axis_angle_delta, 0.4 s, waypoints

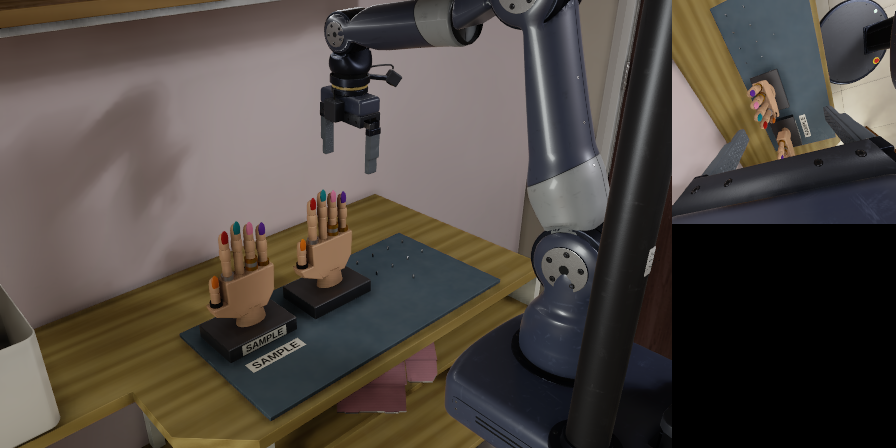R 509 45 341, 5 1 -100, -100 2 -5, 110. Base. Camera -308 746 745, 69 -56 -45, -64 -77 -3

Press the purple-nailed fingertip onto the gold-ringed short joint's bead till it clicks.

done
